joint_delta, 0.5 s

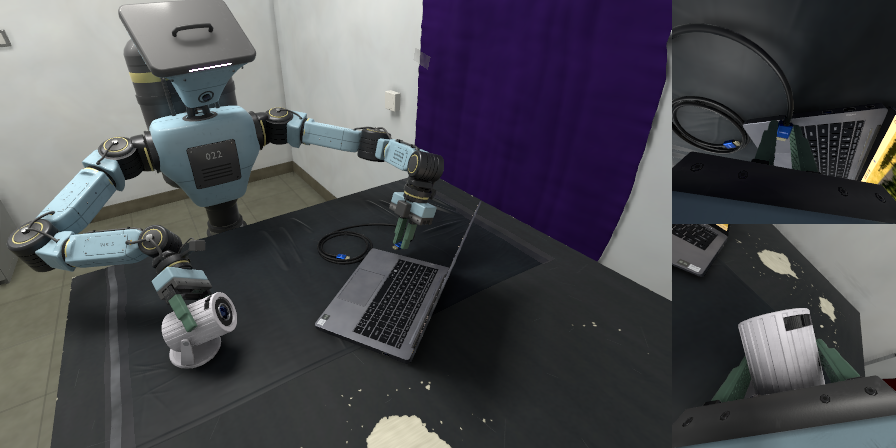R joints 68 44 -75 108 23 -58 14, 602 -159 78, 86 18 -49, 49 -56 67, 81. L joints 74 50 -62 66 93 -92 113, 546 361 50, 5 -35 -94, 99 14 0, 18. Torso joints 105. Camera 1222 -149 634, -77 37 -53, 46 89 -6

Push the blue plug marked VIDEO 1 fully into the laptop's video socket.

R500500500500499499501490 L524495481332479553542482 T499
